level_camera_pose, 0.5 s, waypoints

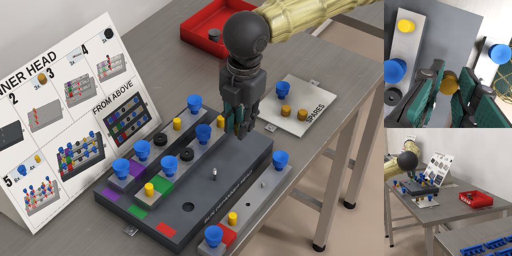R 100 874 901, 1 100 1, 80 0 -60, 20. Base. Camera 1871, 0 70 71, 100 0 0
R525719475501600501580500440020 B500500500

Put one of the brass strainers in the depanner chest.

R500721444500600500580500440010
